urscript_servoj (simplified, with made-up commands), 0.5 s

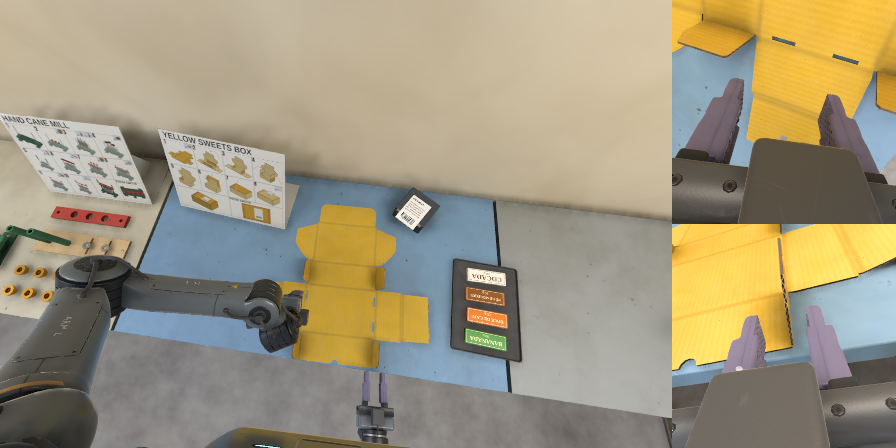R joints -34 6 -57 54 74 34 46, 94 -120 46, 96 3 -27, 0 -100 -8, 36. L joints 45 37 -103 118 -54 -68 62, 264 125 131, 32 0 -95, -95 0 -32, 63. Torso joints 717. Base. Camera 216 6 944, 36 4 -93, 10 -99 0
right: servoj([-0.6010, 0.1028, -0.9945, 0.9483, 1.2919, 0.5900, 0.8067])
right: rq_move(157)
left: servoj([0.7830, 0.6520, -1.7948, 2.0574, -0.9423, -1.1829, 1.0908])
left: rq_move(84)
set_torso([0.717])
set_base([0.000, 0.000, 0.0000])

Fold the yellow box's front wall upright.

right: servoj([-0.5567, 0.1140, -0.9305, 0.9910, 1.1619, 0.5825, 0.7868])
right: rq_move(255)
left: servoj([0.7810, 0.6502, -1.7940, 2.0557, -0.9423, -1.1832, 1.0925])
set_base([0.000, 0.000, 0.0001])
